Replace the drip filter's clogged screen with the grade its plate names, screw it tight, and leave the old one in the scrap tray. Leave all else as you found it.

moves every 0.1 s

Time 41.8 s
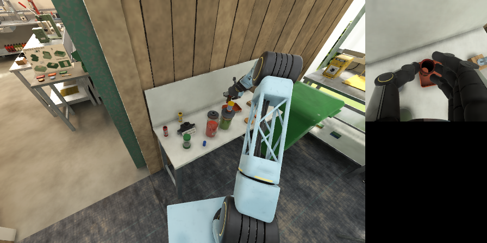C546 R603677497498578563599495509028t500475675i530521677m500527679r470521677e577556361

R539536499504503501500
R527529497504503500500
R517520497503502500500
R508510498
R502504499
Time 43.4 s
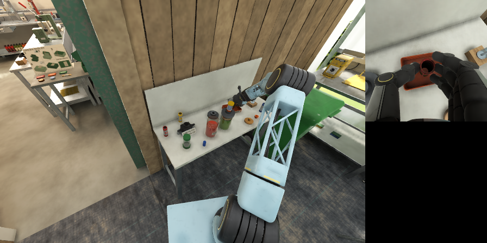C546 R613692497500575566600495505028t500475675i530521677m500527679r470521677e595568362

R500505500
R500505499
R500505499
R500506499
R500506500
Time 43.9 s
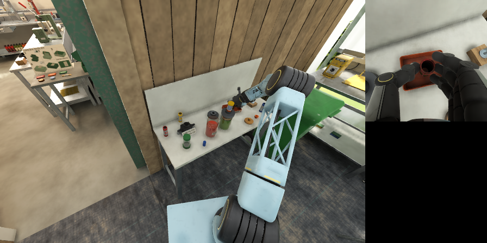C546 R613695497500575566600495505028t500475675i530521677m500527679r470521677e597570363

R500505500
R500504500
R500505500
R500505500
R500505500
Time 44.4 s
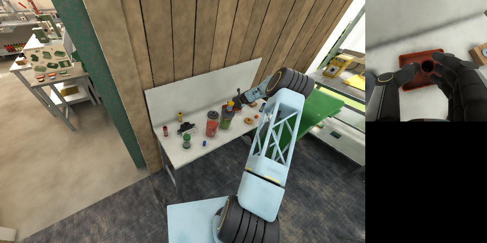C546 R613698497500575566600495505028t500475675i530521677m500527679r470521677e598572363

R500500500t500505499m500490497
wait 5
Rm500492498
Rt500502499m500496499
Rt500499500m500501500
Ri500501500r500501500
Rt500499500
Rt500499500i500502500m500501500r500502500
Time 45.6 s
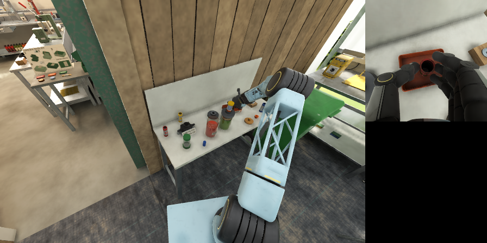C546 R613698497500575566600495505032t500473676i530522677m500528679r470522677e598572363

Rt500498500i500503500m500502500r500503500
Rt500494500i500507500m500506500r500507500
Rt500491500i500510501m500508500r500511501
Ri500509501m500505500
Rm500501500
Ri500503500r500503500
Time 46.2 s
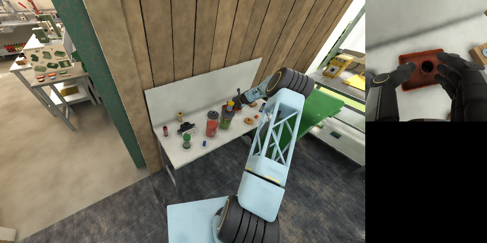C546 R613698497500575566600495505047t500464676i530533678m500535679r470533678e598572363

hold
R500495498t500496500i500504500m500503499r500504500
R500488496t500495500i500506500m500505499r500506500
R498474492t500495500i500505500r500505500
R495462489t500500501i500499500m500499500r500499500
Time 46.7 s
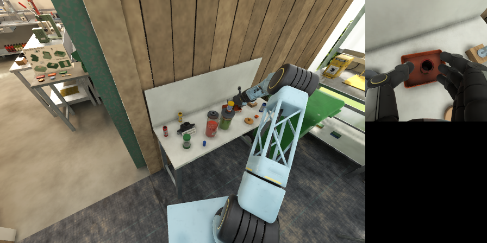C546 R613690494500575567600495505056t500460676i530539678m500539678r470539678e597568361

R485453488500499500500t500501500i500498500m500498500r500498500
R474452490499498500500
R465454494499498500500
R458457496499498500500
R454463493499497499500
